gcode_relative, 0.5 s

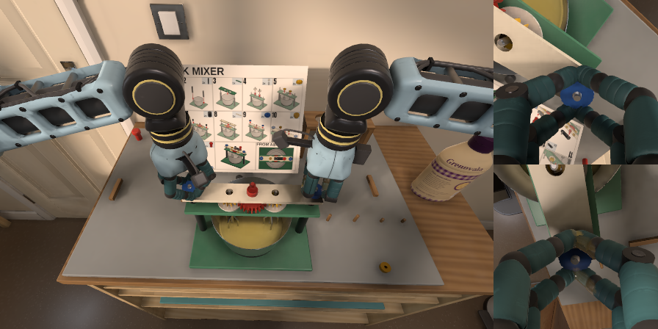R 380 -130 1058, -1 0 -100, 98 -22 -1, 0, tips 19 -4 129, 19 5 129, -19 5 129, -19 -5 129. L 385 109 1056, 0 0 -100, -55 83 0, 0, tips 19 6 128, 19 -4 128, -19 -4 128, -19 2 128. Base. Head 0 50. Camera 133 1 1427, 64 0 -77, 0 -100 0

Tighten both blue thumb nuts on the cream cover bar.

T1 G91 G1 X-0.4 Y-0.3 Z0.9 A0.0 B0.1 C-23.4 S0.0
T1 M100 (thumb) -0.1 -4.8 2.4
T1 M100 (index) 0.0 8.8 5.1
T1 M100 (middle) 0.0 8.8 4.7
T1 M100 (ring) 0.0 -8.1 4.5
T2 G91 G1 X-0.3 Y0.0 Z-0.1 A-0.1 B-0.3 C-56.9 S0.0
T2 M100 (index) 0.0 0.6 -1.0
